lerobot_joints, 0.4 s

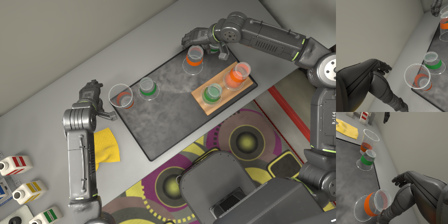R joints 110 39 -116 74 118 -47 -16, 647 -191 184, 0 0 -100, 75 66 0, 81, tips 12 -9 103, 18 88 105, 3 88 105, -11 89 102, -23 87 86. L joints 109 37 -104 68 102 -57 5, 671 199 241, 0 0 -100, -90 44 0, 81, tips 13 11 103, 17 -89 104, 3 -90 105, -10 -90 102, -24 -88 86. Torso joints 682. Base. Camera 388 95 1025, 14 -7 -99, -57 -82 -2
{"right_j1.pos": 110.2, "right_j2.pos": 39.4, "right_j3.pos": -115.6, "right_j4.pos": 73.8, "right_j5.pos": 118.0, "right_j6.pos": -46.6, "right_j7.pos": -16.2, "right_grip.pos": 100, "right_thumb_x.pos": 12.4, "right_thumb_y.pos": -9.3, "right_thumb_z.pos": 103.3, "right_index_x.pos": 17.9, "right_index_y.pos": 87.7, "right_index_z.pos": 104.5, "right_middle_x.pos": 2.9, "right_middle_y.pos": 87.8, "right_middle_z.pos": 105.4, "right_ring_x.pos": -10.5, "right_ring_y.pos": 88.7, "right_ring_z.pos": 102.0, "right_little_x.pos": -23.3, "right_little_y.pos": 86.8, "right_little_z.pos": 86.4, "left_j1.pos": 108.9, "left_j2.pos": 37.1, "left_j3.pos": -103.6, "left_j4.pos": 68.4, "left_j5.pos": 101.6, "left_j6.pos": -56.8, "left_j7.pos": 4.6, "left_grip.pos": 100, "left_thumb_x.pos": 12.9, "left_thumb_y.pos": 10.6, "left_thumb_z.pos": 103.0, "left_index_x.pos": 17.3, "left_index_y.pos": -88.9, "left_index_z.pos": 104.1, "left_middle_x.pos": 3.2, "left_middle_y.pos": -89.8, "left_middle_z.pos": 105.1, "left_ring_x.pos": -10.3, "left_ring_y.pos": -89.9, "left_ring_z.pos": 101.9, "left_little_x.pos": -23.8, "left_little_y.pos": -87.8, "left_little_z.pos": 85.8, "t1.pos": 681.5, "forward.pos": 0.0, "left.pos": 0.0, "turn_left.pos": 0.0}

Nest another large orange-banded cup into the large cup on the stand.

{"right_j1.pos": 106.1, "right_j2.pos": 39.8, "right_j3.pos": -115.8, "right_j4.pos": 74.6, "right_j5.pos": 115.9, "right_j6.pos": -42.6, "right_j7.pos": -16.2, "right_grip.pos": 100, "right_thumb_x.pos": 12.4, "right_thumb_y.pos": -7.3, "right_thumb_z.pos": 104.3, "right_index_x.pos": 17.9, "right_index_y.pos": 85.7, "right_index_z.pos": 105.5, "right_middle_x.pos": 2.9, "right_middle_y.pos": 85.8, "right_middle_z.pos": 105.4, "right_ring_x.pos": -10.5, "right_ring_y.pos": 85.7, "right_ring_z.pos": 102.0, "right_little_x.pos": -23.3, "right_little_y.pos": 84.8, "right_little_z.pos": 87.4, "left_j1.pos": 108.9, "left_j2.pos": 37.1, "left_j3.pos": -103.6, "left_j4.pos": 68.4, "left_j5.pos": 101.6, "left_j6.pos": -56.8, "left_j7.pos": 4.5, "left_grip.pos": 100, "left_thumb_x.pos": 12.4, "left_thumb_y.pos": 11.5, "left_thumb_z.pos": 102.6, "left_index_x.pos": 17.1, "left_index_y.pos": -89.6, "left_index_z.pos": 103.4, "left_middle_x.pos": 3.2, "left_middle_y.pos": -89.7, "left_middle_z.pos": 105.2, "left_ring_x.pos": -10.3, "left_ring_y.pos": -90.0, "left_ring_z.pos": 101.9, "left_little_x.pos": -24.1, "left_little_y.pos": -88.2, "left_little_z.pos": 85.2, "t1.pos": 681.5, "forward.pos": 0.1, "left.pos": 0.0, "turn_left.pos": 0.0}
